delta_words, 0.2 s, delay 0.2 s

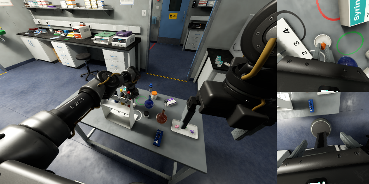R 173 231 125, 0 100 0, 97 0 -23, 110. L -57 623 573, 0 100 0, 89 0 46, 15. Camera 673, 0 67 75, 100 0 0

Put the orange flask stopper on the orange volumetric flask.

R right 0 L right 13 up 77 near 8 cw 5 close 15
